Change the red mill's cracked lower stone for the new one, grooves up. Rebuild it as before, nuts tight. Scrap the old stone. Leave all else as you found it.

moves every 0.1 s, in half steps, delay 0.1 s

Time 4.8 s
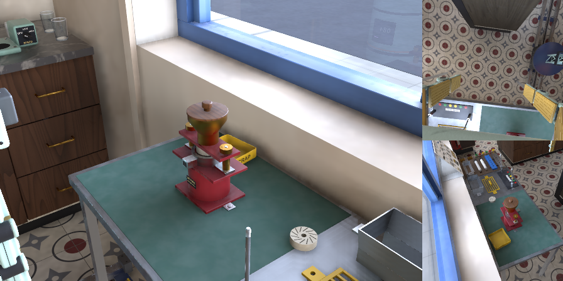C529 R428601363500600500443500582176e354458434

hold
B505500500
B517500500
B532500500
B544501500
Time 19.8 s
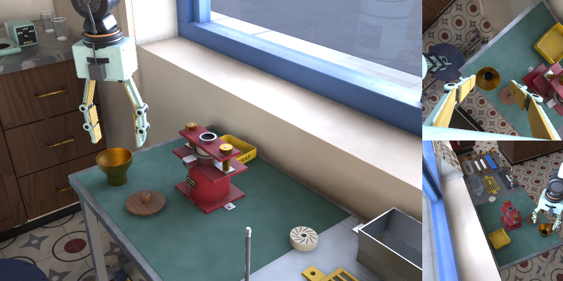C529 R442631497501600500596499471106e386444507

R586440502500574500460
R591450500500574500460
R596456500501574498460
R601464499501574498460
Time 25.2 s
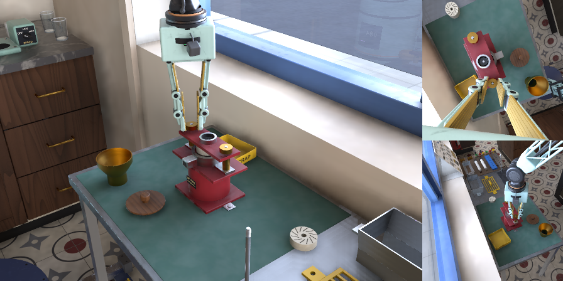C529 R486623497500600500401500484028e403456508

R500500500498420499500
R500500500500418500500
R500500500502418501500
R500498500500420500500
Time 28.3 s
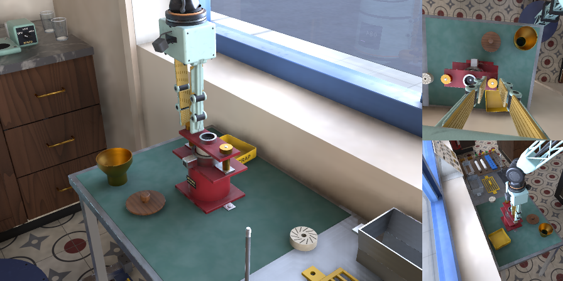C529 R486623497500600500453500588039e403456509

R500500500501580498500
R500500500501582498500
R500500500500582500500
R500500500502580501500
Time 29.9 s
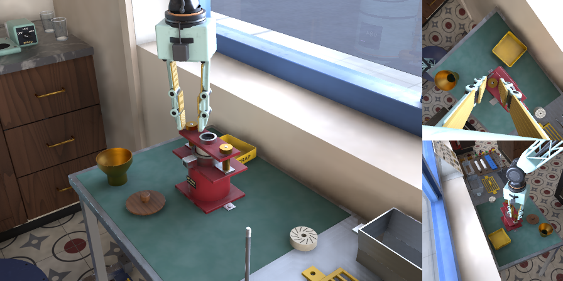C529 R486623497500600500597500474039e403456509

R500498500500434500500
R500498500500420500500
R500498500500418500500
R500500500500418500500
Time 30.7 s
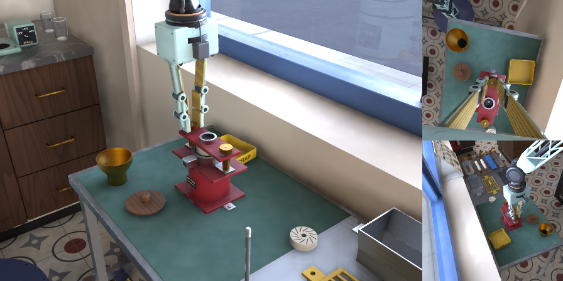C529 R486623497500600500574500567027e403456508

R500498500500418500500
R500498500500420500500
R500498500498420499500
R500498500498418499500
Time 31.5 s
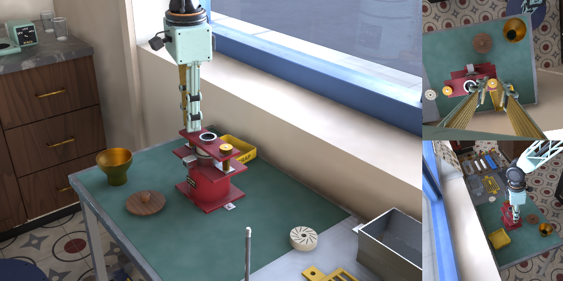C529 R486623497500600500463500593027e403456508

R500498500500418500500
R500498500498420499500
R500498500498418499500
R500498500498418499500
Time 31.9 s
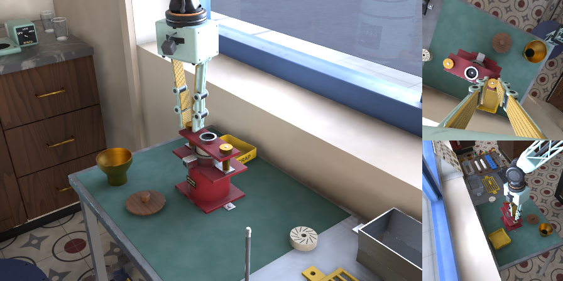C529 R486623497500600500417500556027e403456508

R500498500498418499500
R500498500498420499500
R500498500498420499500
R500500500498420499500
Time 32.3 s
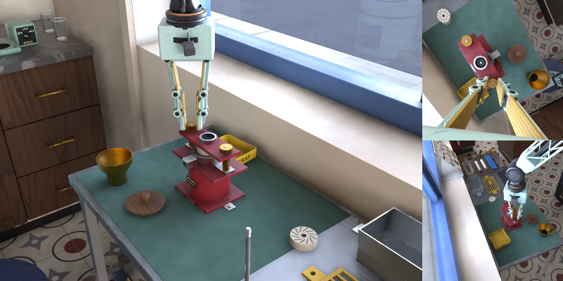C529 R486623497500600500400500498027e403456509

R501500498500418500500
R501498498500418500500
R501498498500418500500
R500498500500418500500
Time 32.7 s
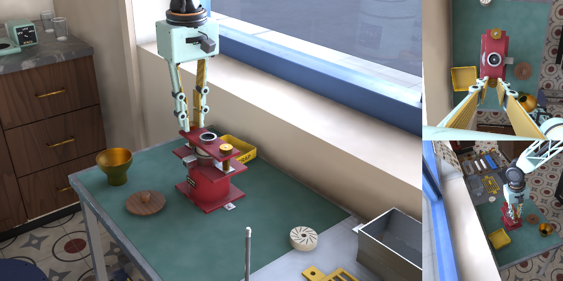C529 R486623497500600500419500442027e403456509

R500498500500420500500
R500498500500432500512
R501500498500458500500
R501500498501480498500
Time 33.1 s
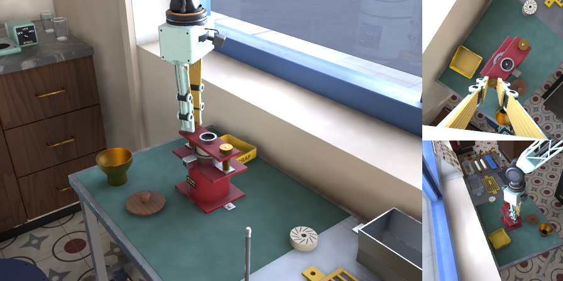C529 R486623497500600500463500407027e403456509

R500500500
hold
hold
hold
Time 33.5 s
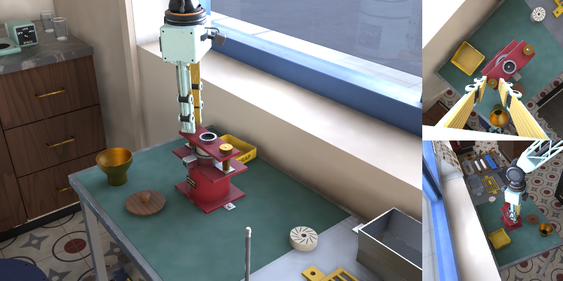C529 R486623497500600500472501404039e402456508

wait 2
R500500500500534500500
R500500500500568500500
R500500500500580500500
R500500500500580500500
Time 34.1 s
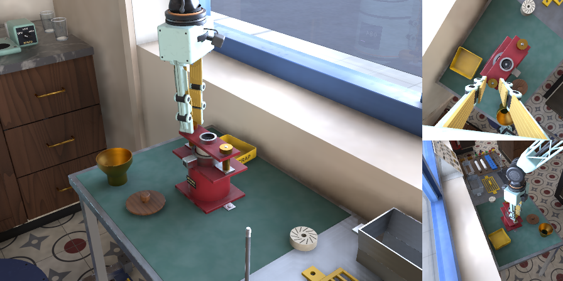C529 R486623497501600500449501414039e402456508

R500500500500582500500
R500500500500582500500
R500500500500582500500
R500500500500582500500
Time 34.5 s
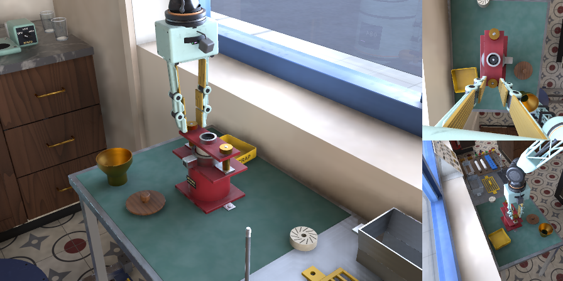C529 R487623497501600500409501458039e402456509

R500500500500580500500
R500500500502580501500
R500500500502582501500
R500500500500582500500
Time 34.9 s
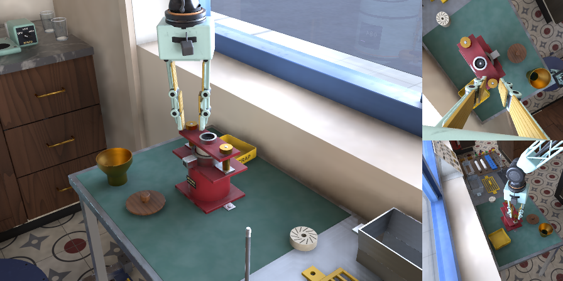C529 R486623497500600500401500517039e402456509

R500500500500580500500
R500500500500580500500
R500500500500580500500
R499500502500582500500
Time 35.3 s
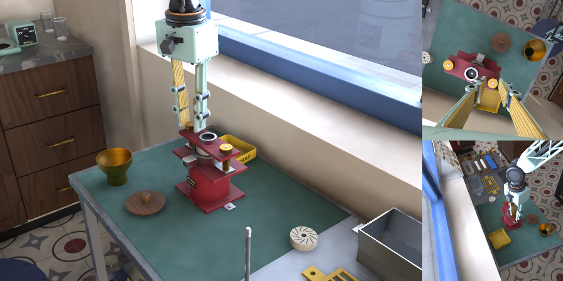C529 R486623497500600500429500570039e402456509

R500500500500582500500
R501500498500580500500
R500500500500580500500
R500500500500580500500
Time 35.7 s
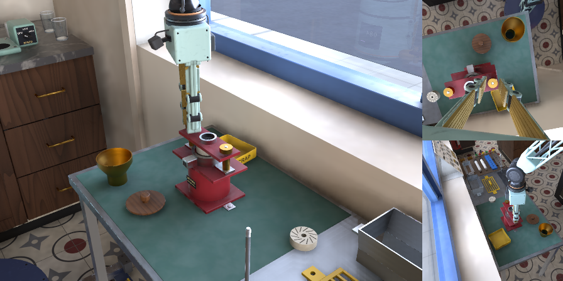C529 R486623497500600500481500598039e402456509

R500500500500582500500
R500500500500582500500
R500500500500580500500
R500500500500580500500
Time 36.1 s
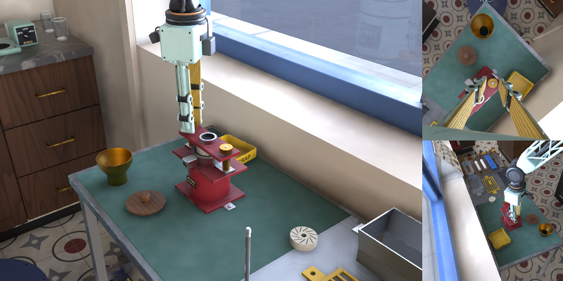C529 R486623497500600500541500591039e402456509

R500500500501580498500
R500500500501582498500
R500500500502582501500
R500500500502580501500
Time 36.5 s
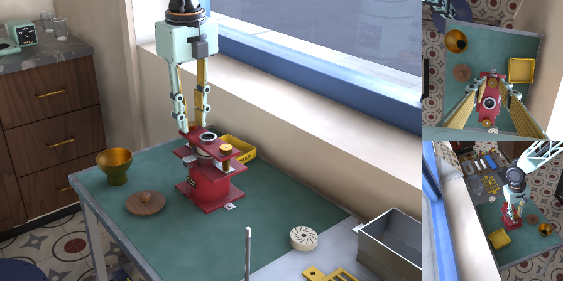C529 R486623497501600500585500552039e402456509

R500500500500580500500
R500498500500580500500
R502500501500574500461
R500500500500548500500
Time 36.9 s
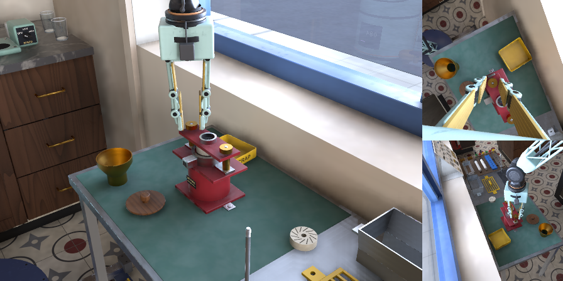C529 R486623497500600500600500495039e402456509

R500500500500512500500
R500500500500468500500
R500500500500434500500
R500500500500418500500
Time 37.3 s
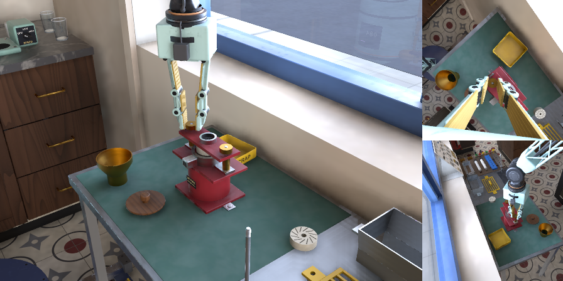C529 R486623497500600500599500483027e403456509

R500500500500416500500
R500500500500418500500
R500500500500420500500
R500500500500420500500
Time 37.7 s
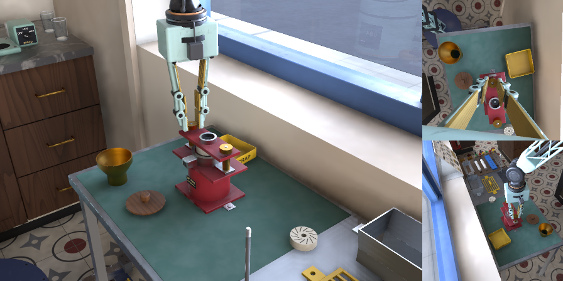C529 R486623497500600500591500542027e403456509

R500500500500418500500
R500500500500418500500
R500500500500418500500
R500500500500420500500
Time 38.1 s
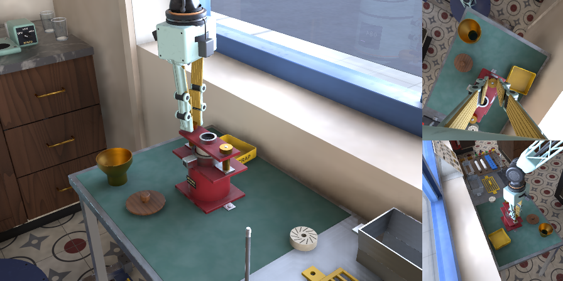C529 R486623497500600500550500586027e403456509

R500500500500420500500
R500500500500418500500
R500500500500418500500
R500500500500420500500
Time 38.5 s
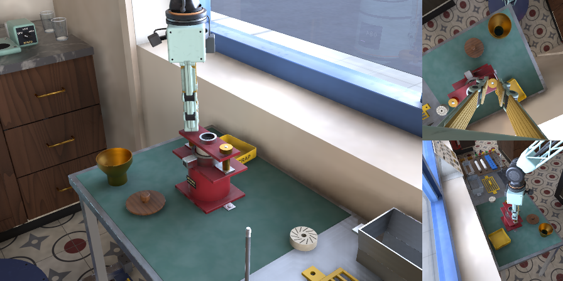C529 R486623497500600500492500600027e403456509

R500500500500420500500
R500500500500418500500
R500500500500418500500
R500500500500418500500
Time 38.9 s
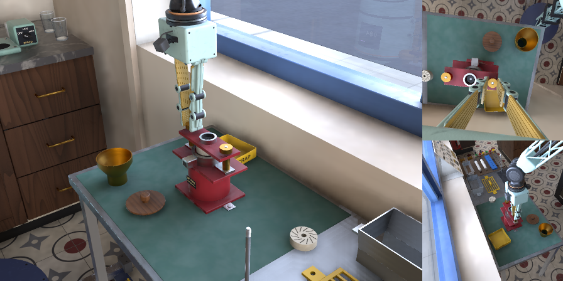C529 R486623497500600500437500578027e403456509

R500500500500420500500
R500500500500420500500
R500500500500418500500
R500500500500418500500
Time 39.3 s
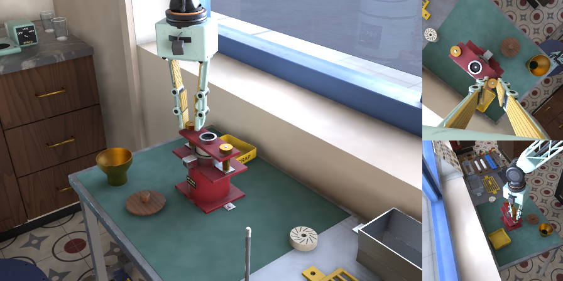C529 R486623497500600500404500529027e403456509

R500500500500420500500
R500500500500420500500
R500500500500418500500
R500500500500418500500
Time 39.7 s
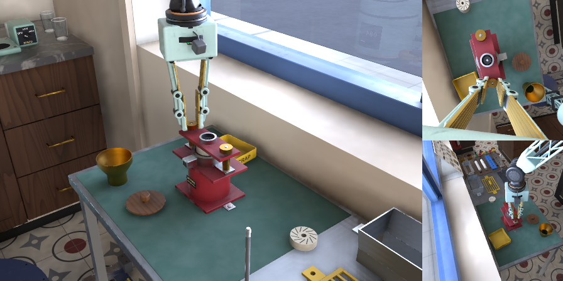C529 R486623497500600500405500469027e403456509

R500500500500418500500
R500500500500418500500
R500500500500420500500
R500500500500432500512
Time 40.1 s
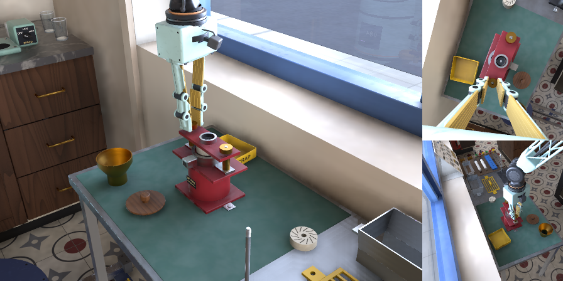C529 R486623497500600500440500420027e402456509

R500500500500458500500
R500500500500480500500
hold
hold
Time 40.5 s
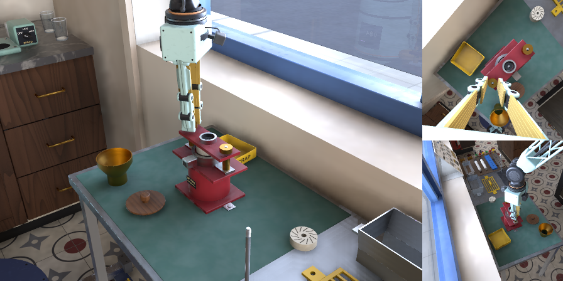C529 R486623497500600500471500404037e402456509

hold
hold
R500500500500534500500
R500500500500568500500
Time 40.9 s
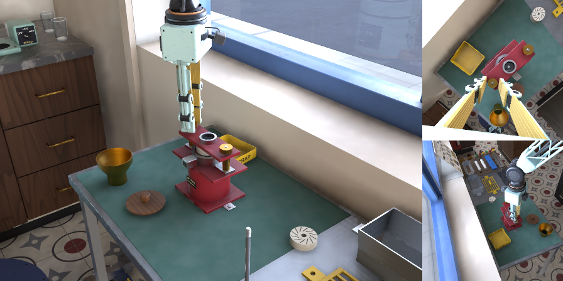C529 R486623497500600500469500405039e402456509

R500500500500582500500
R500500500500582500500
R500500500500582500500
R500500500500580500500
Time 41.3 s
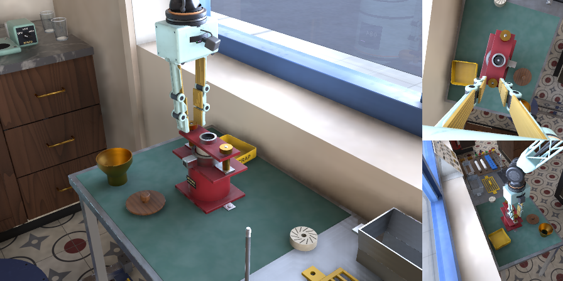C529 R486623497500600500421500439039e402456509

R500500500500580500500
R500500500500580500500
R500500500500582500500
R500500500500582500500
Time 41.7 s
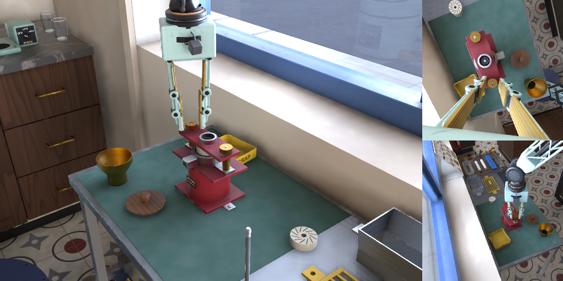C529 R486623497500600500400500494039e402456509

R500500500500580500500
R500500500500580500500
R500500500500582500500
R500500500500582500500
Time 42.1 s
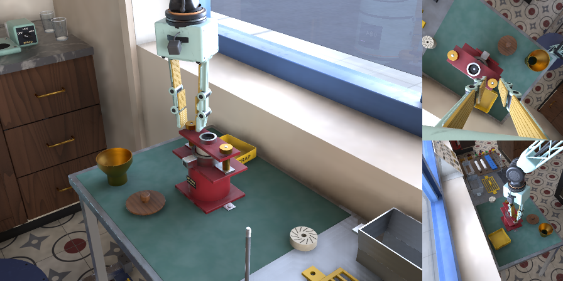C529 R486623497500600500415500552039e402456509

R500500500500580500500
R500500500500580500500
R500500500500580500500
R502500501500580500500
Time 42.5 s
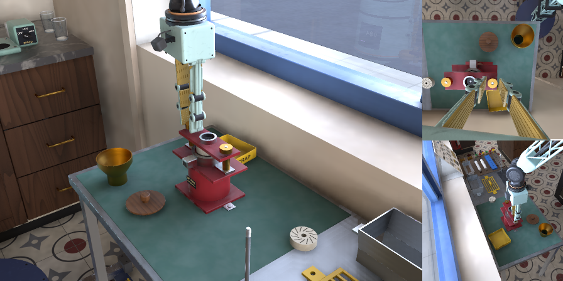C529 R486623497500600500460500591039e402456509

R502500501500582500500
R500500500500582500500
R498500499500580500500
R500500500500580500500
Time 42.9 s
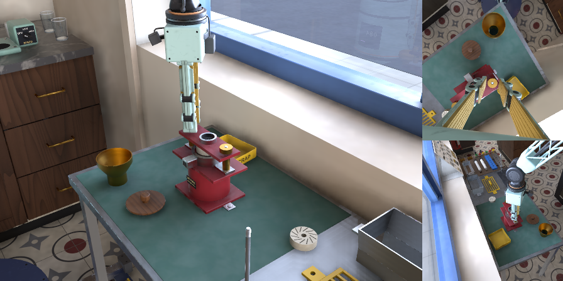C529 R486623497500600500519500598039e402456509

R501500498500580500500
R500500500500580500500
R500500500500582500500
R500500500500582500500
